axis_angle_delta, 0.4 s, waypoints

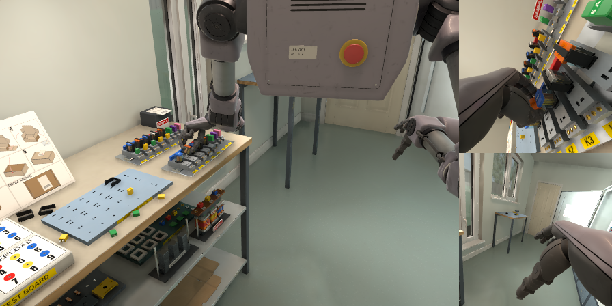R 316 -239 211, 45 38 -81, 89 -17 42, 96, tips 15 -12 123, 26 105 124, 5 106 125, -16 106 122, -40 102 103. L 429 506 66, -56 23 -80, -21 -97 -13, 22, tips 14 -29 124, 22 -66 125, 5 -66 125, -12 -41 57, -27 -39 52. Base. Camera -742 -9 655, 86 25 -44, 27 -96 -3

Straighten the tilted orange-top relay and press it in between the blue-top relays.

right thumb: 0.0 0.0 0.0; index: 0.0 0.0 0.0; ring: 0.0 0.0 0.0
left position: -1.1 0.2 1.2; rotation: -0.39 -0.92 -0.05 16.7; gripper: 0.7; thumb: 0.6 -3.7 -1.7; index: -0.2 2.1 -0.8; middle: 0.0 2.0 -0.9; ring: 0.0 0.0 0.0; little: 0.0 -0.1 -0.1
